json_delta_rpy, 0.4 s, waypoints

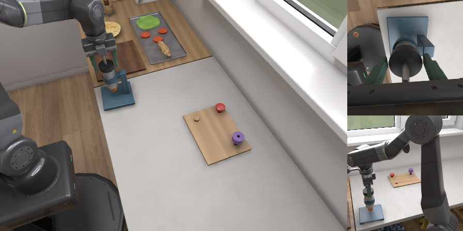R 411 257 186, 0 0 -100, 100 -1 0, 66. Base. Camera 413 -505 792, 20 57 -79, 93 -36 -2

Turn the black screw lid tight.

{"arm": {"position": {"x": 0.1, "y": -0.5, "z": -0.5}, "rotation": {"roll": -0.1, "pitch": 0.1, "yaw": 11.2}}, "base": {"forward": 0.0, "left": -0.2, "turn_left": 0.0}}
